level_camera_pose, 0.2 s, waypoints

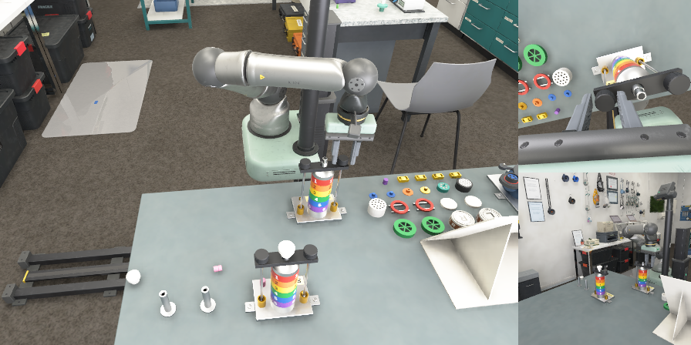R 209 589 713, 0 100 0, -100 0 6, 34. Camera 789, 0 66 75, 100 0 0
R552647428500600500400500506034

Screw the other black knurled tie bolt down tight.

R552647428500600500400500506000
